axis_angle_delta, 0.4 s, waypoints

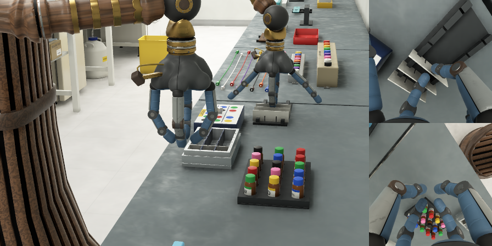R 488 -469 193, 0 0 -100, 0 100 0, 29, tips 0 -24 179, 24 0 179, 0 24 178, -24 0 178. L 677 296 49, 0 0 -100, 11 99 0, 11, tips 0 15 179, 144 0 159, 0 -15 179, -146 0 157. Camera 676 -1697 625, -14 94 -31, 99 14 -2

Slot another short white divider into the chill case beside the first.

right position: 0.0 0.0 0.0; rotation: 0.14 -0.94 -0.32 0.1; gripper: 2.9; index: 0.0 0.0 0.0; middle: 0.0 0.0 0.0; ring: 0.0 0.0 0.0
left position: -0.1 0.0 -0.5; rotation: 0.58 -0.74 0.34 0.2; gripper: 1.1; thumb: 0.0 0.0 0.0; index: 0.2 0.0 -0.2; middle: 0.0 0.0 0.0; ring: 0.0 0.0 0.0
